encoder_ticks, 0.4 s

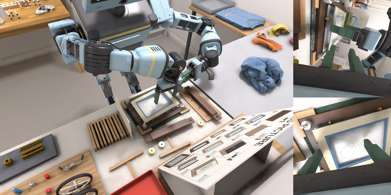R joints 138 -5 -110 83 109 -80 82, 464 60 57, 0 -16 -99, -1 -99 16, 101. L joints 73 69 -53 116 143 -49 11, 431 174 97, 1 -96 -27, 1 -27 96, 32. Torso joints 341. Base. Camera 903 -304 706, -57 33 -75, 52 86 -1
3618,1991,791,2994,3284,1137,2986,101,2874,2837,1442,3364,3675,1488,2170,32,341,0,0,2048

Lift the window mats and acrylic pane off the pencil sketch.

3651,2002,799,3003,3311,1119,2977,100,2875,2834,1440,3366,3671,1490,2174,32,340,0,0,2048
